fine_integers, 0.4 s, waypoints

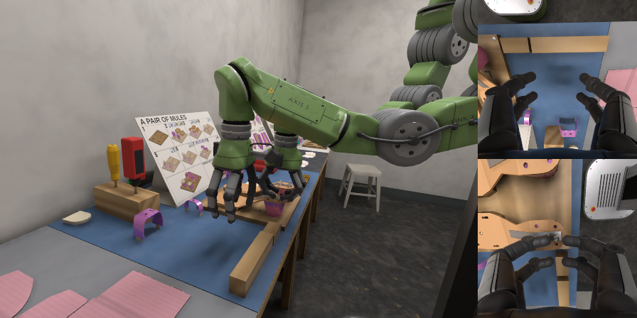R 432 146 77, 3 -5 -100, -100 3 -3, 15, tips 19 -16 131, 18 15 131, -18 14 130, -18 -14 130. L 488 324 114, 0 -1 -100, 4 100 -1, 68, tips 19 42 147, 18 -42 147, -18 -42 146, -18 42 147. Base. Camera 286 757 347, 39 -88 -26, -91 -42 4
43183,14596,7659,21767,-22459,870,1491,1891,-1609,13092,1842,1481,13106,-1842,1401,13014,-1842,-1361,13049,48790,32400,11414,610,31368,-97,6750,1863,4194,14675,1842,-4157,14684,-1842,-4182,14635,-1842,4158,14658,0,0,0

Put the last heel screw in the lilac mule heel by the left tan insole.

44387,11682,8807,23286,-20812,764,1627,1892,-1670,13087,1842,1603,13107,-1842,1561,13017,-1842,-1502,13058,48810,32407,11395,609,31360,-88,6762,1863,4174,14675,1842,-4193,14685,-1842,-4187,14659,-1842,4165,14662,6,5,0
